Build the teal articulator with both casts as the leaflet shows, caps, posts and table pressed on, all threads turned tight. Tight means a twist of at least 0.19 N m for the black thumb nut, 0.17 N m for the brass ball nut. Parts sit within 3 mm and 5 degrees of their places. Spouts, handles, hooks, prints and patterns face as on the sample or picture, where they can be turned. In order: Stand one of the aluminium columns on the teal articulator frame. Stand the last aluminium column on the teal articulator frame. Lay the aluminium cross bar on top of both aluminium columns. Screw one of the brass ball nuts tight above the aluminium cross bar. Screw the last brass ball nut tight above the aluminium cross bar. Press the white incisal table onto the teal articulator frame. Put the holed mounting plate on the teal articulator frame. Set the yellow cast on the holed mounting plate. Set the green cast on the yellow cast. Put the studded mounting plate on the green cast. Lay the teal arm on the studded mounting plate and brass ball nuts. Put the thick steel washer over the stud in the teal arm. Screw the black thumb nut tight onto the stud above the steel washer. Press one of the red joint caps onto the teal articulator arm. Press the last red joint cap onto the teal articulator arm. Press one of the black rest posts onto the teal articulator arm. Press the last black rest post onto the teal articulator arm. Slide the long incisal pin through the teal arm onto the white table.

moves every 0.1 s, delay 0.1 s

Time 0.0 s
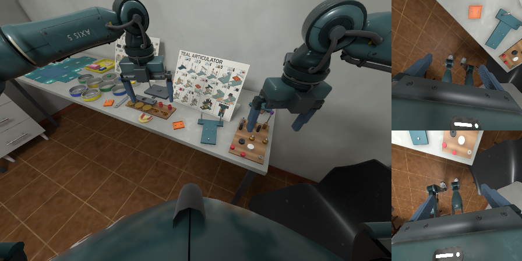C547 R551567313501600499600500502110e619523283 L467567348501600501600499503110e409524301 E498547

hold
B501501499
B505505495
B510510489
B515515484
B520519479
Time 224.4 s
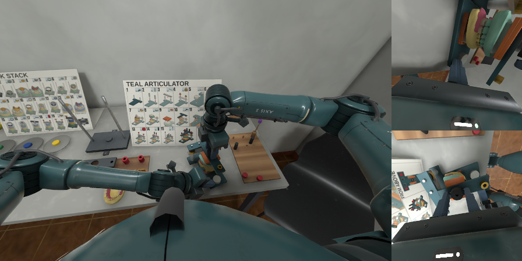C546 R515605323500600500540499408036e589553311 L517627307568566530561425526000e407571286 E492546

R500500500500442500500
R500500500500441500500
R501501500500441500500
R500500500500442500500
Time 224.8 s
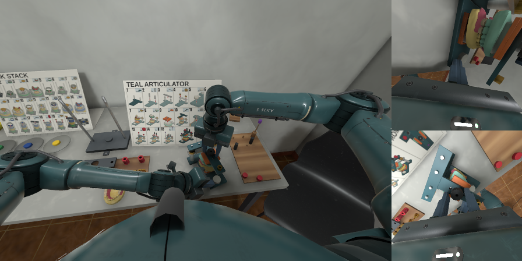C546 R516605323501600500595499469036e589551312 L517627307568566530561425526000e407571286 E492546

R500500500500442500500
R500500500500442500500
R500500500500442500500
R500500501500442500500
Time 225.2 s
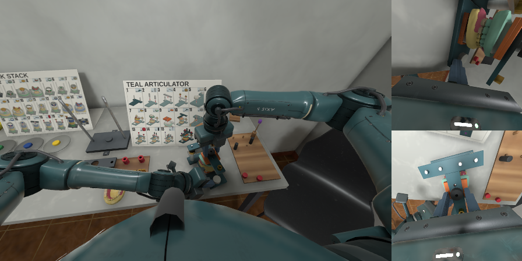C546 R516605323500600500587500549036e589549312 L517627307568566530561425526000e407571286 E492546

R500500501500445500500
R500500500500465500500
R500500500500486500500
hold
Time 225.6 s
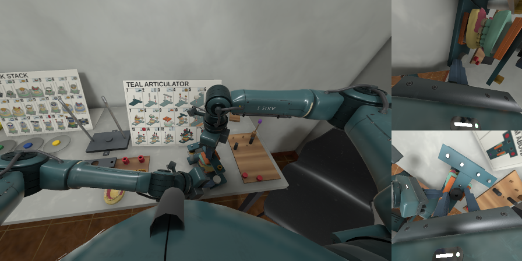C546 R516605323500600500542500591036e590548312 L517627307568566530561425526000e407571286 E492546

R500500500500500500464
hold
hold
hold
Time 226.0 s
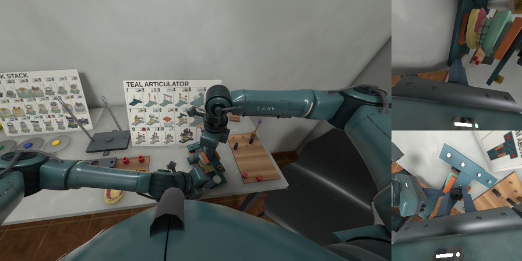C546 R516605323500600500541500591025e589548312 L517627307568566530561425526000e407571286 E492546

R500500500500504500500
R500500500500524500500
R500500500500545500500
R500500500500556500500e500501500
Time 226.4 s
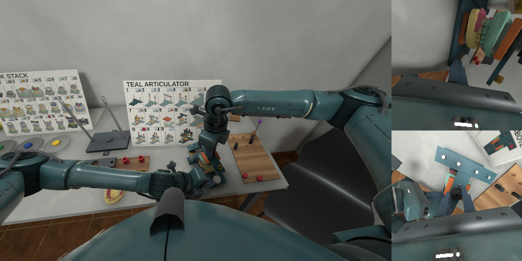C546 R516605323500600500560500580024e589548312 L517627307568566530561425526000e407571286 E492546

R500500500500557500500
R500500500500557500500
R500500500500558500500
R500500500500558500500
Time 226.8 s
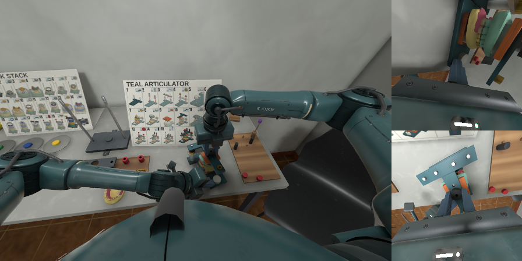C546 R516605323501600500600499510024e589549312 L517627307568566530561425526000e407571286 E492546

R500500500500558500500
R500500501500559500500
R500500501500558501500
R500500500500558501500
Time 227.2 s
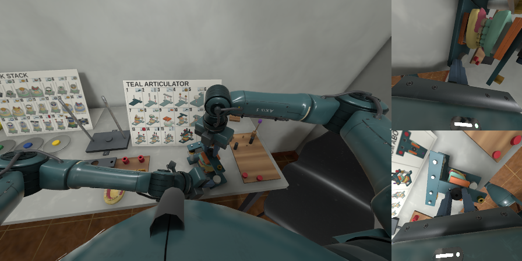C546 R515605323501600500574499432024e589551312 L517627307568566530561425526000e407571286 E492546

R500500500500558500500
R500500500500558500500e499502500
R500500500500558500500
R501500500500558500500
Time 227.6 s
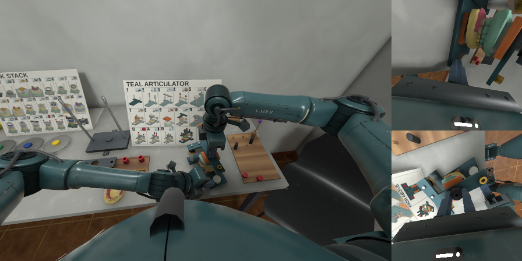C546 R515605323501600500499500400024e589553311 L517627307568566530561425526000e407571286 E492546

R500500500500558500500
R500500500500558500500
R500500500500558500500
R500500500500558500500
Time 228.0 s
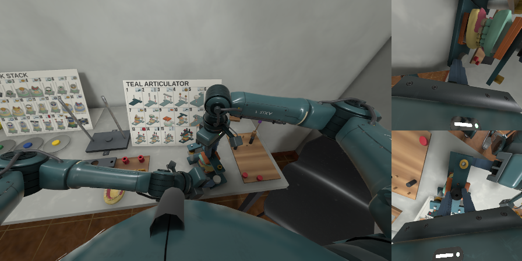C546 R516605323501600499426500433024e589556311 L517627307568566530561425526000e407571286 E492546

R500500500500559500500
R500500500500558500500
R500500500500558500500
R500500500500558500500
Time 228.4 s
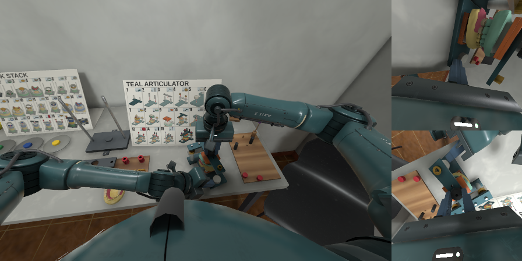C546 R516605323500600499401500511024e589559310 L517627307568566530561425526000e407571287 E492546

R500500500500558500500
R500500500500558500500
R500500500500558500500
R500500500500558500500e498504499
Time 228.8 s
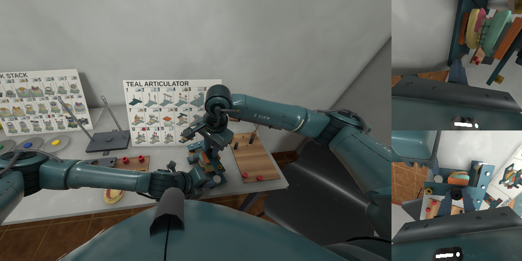C546 R516605323500600499442501581024e588562309 L517627307568566530561425526000e407571287 E492546

R500500500500554500500
R500500500500534500500
R500500500500514500500
hold
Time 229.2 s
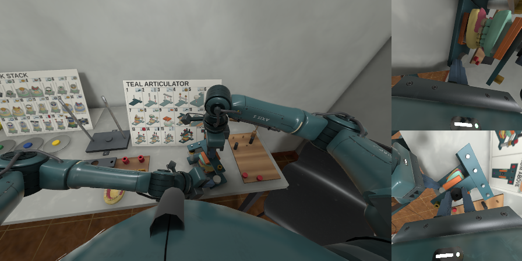C546 R516605323500600500499500600024e587565309 L517627307568566530561425526000e407571286 E492546

hold
R500500500500500500511
hold
hold
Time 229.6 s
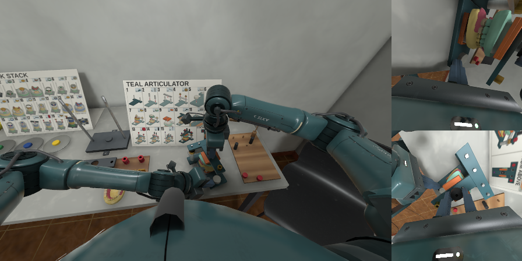C546 R516605323500600500501500600032e587565309 L517627307568566530561425526000e407571286 E492546

hold
R500500500500496500500
R500500500500476500500
R500500500500455500500
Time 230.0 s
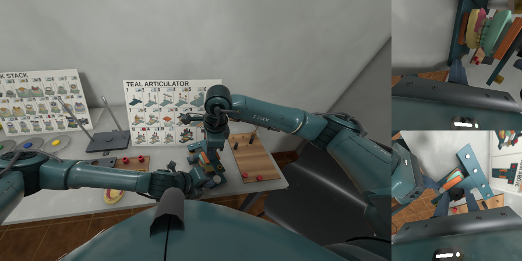C546 R515605323500600500495500600035e587565309 L517627307568566530561425526000e407571287 E492546

R501500501500444500500
R500500501500443500500
R500500500500442500500
R500499500500442500500
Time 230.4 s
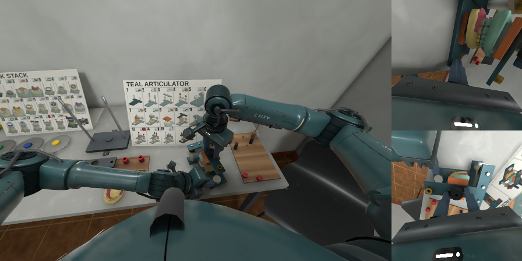C546 R516605323501600499426501567035e588562309 L517627307568566530561425526000e407571287 E492546

R500500500500441500500
R500500500500442500500
R500500500500442500500
R500500500500442501500
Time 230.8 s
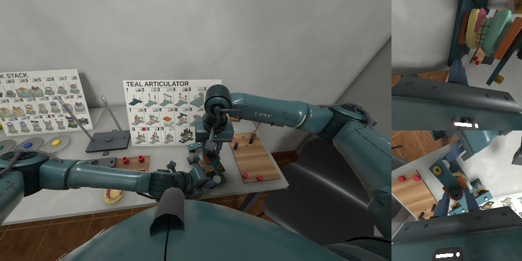C546 R516605323501600499401501490035e588559310 L517627307568566530561425526000e407571287 E492546

R500500501500442500500
R501500501500442500500
R500500500500441500500
R500500500500442500500
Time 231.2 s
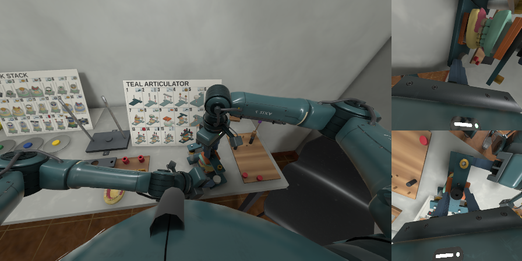C546 R516605323501600499441500419035e589556311 L517627307568566530561425526000e407571286 E492546

R500500500500442500500
R500500500500442500500
R500500500500441500500
R500500500500442500500
